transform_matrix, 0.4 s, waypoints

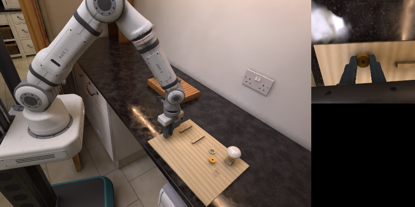R 542 -91 27, -1 0 -100, 90 43 -1, 22. Base. Camera 306 -626 631, 24 76 -60, 97 -25 7
matrix: -0.431 0.902 -0.008 0.542 0.902 0.431 0.001 -0.091 0.005 -0.006 -1.000 0.027; gripper: 0.022
base: 0.000 0.000 0.000

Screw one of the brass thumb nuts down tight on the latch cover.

matrix: -0.498 0.865 0.057 0.552 0.867 0.499 -0.002 -0.061 -0.030 0.049 -0.998 0.132; gripper: 0.001
